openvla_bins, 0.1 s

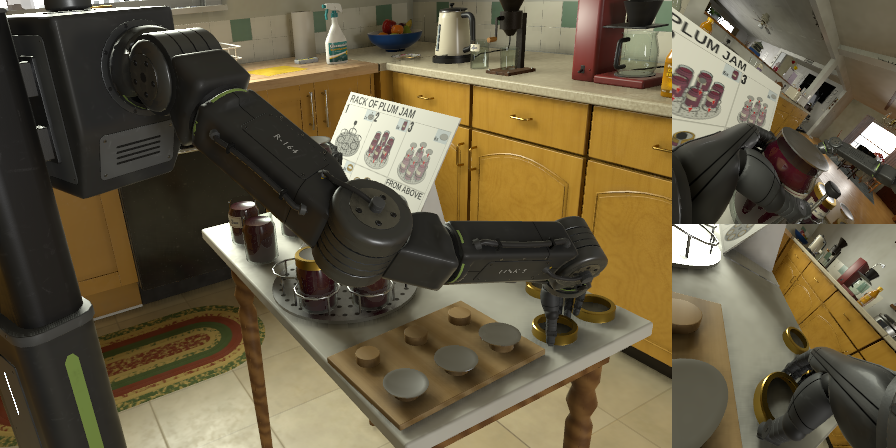R 334 157 902, 7 92 39, 33 -39 86, 60, tips 13 4 105, 17 76 106, 3 77 105, -11 73 102, -23 72 92. L -35 -126 1172, 17 54 -83, -98 13 -12, 57, tips 12 -2 105, 18 -72 105, 3 -73 106, -11 -74 102, -24 -75 92. Base. Camera 532, -7 -92 -39

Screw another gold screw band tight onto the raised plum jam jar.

126 119 126 128 126 127 142 128 128 128 128 128 128 128 128 128 128 128 128 128 128 128 128 128 128 128 128 128 133 128 128 128 128 128 128 128 128 128 128 128 128 128 128 128 128 128 128
